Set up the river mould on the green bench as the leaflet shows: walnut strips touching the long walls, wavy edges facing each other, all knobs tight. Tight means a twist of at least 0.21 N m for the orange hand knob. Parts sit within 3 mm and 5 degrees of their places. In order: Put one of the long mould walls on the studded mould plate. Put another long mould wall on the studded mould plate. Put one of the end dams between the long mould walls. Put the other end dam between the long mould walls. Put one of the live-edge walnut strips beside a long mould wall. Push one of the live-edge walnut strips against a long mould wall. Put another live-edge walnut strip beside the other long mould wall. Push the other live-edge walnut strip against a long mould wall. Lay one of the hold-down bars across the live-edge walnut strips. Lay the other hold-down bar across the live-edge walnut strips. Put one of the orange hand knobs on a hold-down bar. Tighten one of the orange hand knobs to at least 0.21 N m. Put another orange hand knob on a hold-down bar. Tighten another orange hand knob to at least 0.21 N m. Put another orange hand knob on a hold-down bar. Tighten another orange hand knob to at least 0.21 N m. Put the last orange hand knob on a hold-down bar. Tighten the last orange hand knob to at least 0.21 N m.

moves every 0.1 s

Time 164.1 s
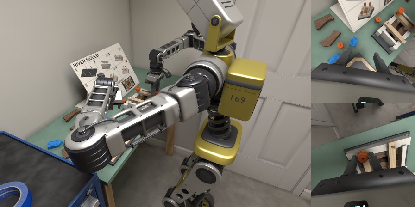C534 R504638480500600500463500407037e555572530 L453624424489581558598500519065e467578320

R500500500500441499500
R500500500500446499462
R500500500500467500500
R500500500500488500500
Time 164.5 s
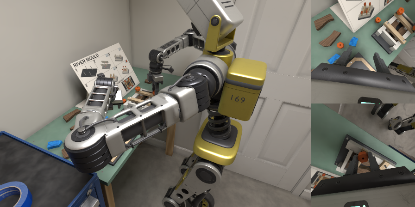C534 R504638480500600500535500406029e555571530 L453624424489581558598500519065e467578320

hold
hold
hold
R500500500500525500500
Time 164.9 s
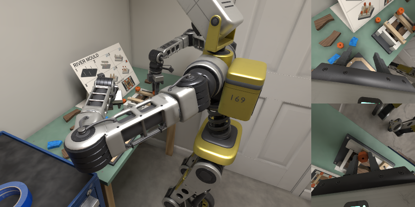C534 R504638480500600500532500405029e554571530 L453624424489581558598500519065e467578320

R500500500500550500500
R500500500500558500500e500500500
R500500500500559501500
R500500500500559501500
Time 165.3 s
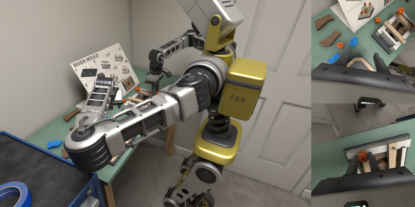C534 R504638480500600500447500415029e555572530 L452624424489581558598500519065e467577320

R500500500500558500500
R500500500500558500500
R500500500500559500500
R500500500500559500500e499502499
